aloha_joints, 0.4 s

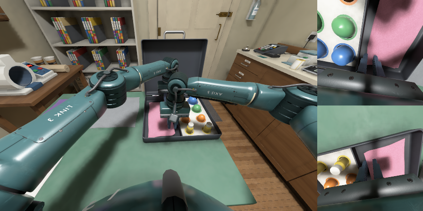R joints 88 19 -89 98 -91 90 -110, 427 -21 41, -1 1 -100, -14 99 1, 16. L joints 92 -8 -100 29 -80 86 -135, 607 4 38, 0 -1 -100, -15 99 -1, 16. Torso joints 261. Base. Head 6 40. Camera 114 8 419, 76 7 -65, 10 -100 0
[1.598, -0.137, -1.747, 0.504, -1.392, 1.507, -2.358, 0.15, 1.541, 0.337, -1.559, 1.706, -1.587, 1.572, -1.915, 0.15, 0.261, 0.000, 0.000, 0.000, 0.098, 0.701]

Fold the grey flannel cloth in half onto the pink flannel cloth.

[1.683, -0.076, -1.721, 0.594, -1.375, 1.568, -2.329, 0.40, 1.615, 0.304, -1.502, 1.691, -1.521, 1.638, -1.887, 0.40, 0.261, 0.000, 0.000, 0.000, 0.098, 0.702]
